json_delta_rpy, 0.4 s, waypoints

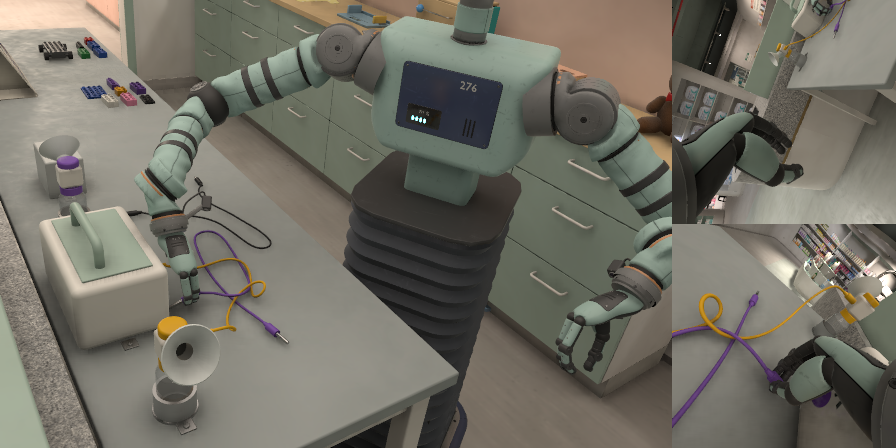R 471 -297 23, -7 6 -100, 66 75 0, 7, tips 12 30 103, 19 49 105, 5 50 104. L 432 339 151, 33 8 -94, -67 72 -17, 26, tips 13 -20 104, 18 -58 105, 3 -59 105. Base. Camera 1175 250 708, -80 -32 -51, -43 90 11

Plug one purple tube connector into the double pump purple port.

{"right": {"position": {"x": -7.4, "y": 5.1, "z": -3.8}, "rotation": {"roll": 1.4, "pitch": 1.6, "yaw": 1.6}, "grip": 0.00, "thumb": {"thumb_x": 2.9, "thumb_y": 15.7, "thumb_z": -5.9}, "index": {"index_x": -1.8, "index_y": -13.2, "index_z": -5.2}, "middle": {"middle_x": -1.4, "middle_y": -5.2, "middle_z": -1.8}}, "left": {"position": {"x": 0.1, "y": 0.0, "z": 0.0}, "rotation": {"roll": -0.1, "pitch": 0.0, "yaw": 0.0}, "thumb": {"thumb_x": -0.2, "thumb_y": 0.7, "thumb_z": -0.4}, "index": {"index_x": -0.1, "index_y": 0.3, "index_z": 0.1}, "middle": {"middle_x": 0.0, "middle_y": -0.1, "middle_z": -0.2}}, "base": {"forward": 0.3, "left": 0.0, "turn_left": 0.0}}
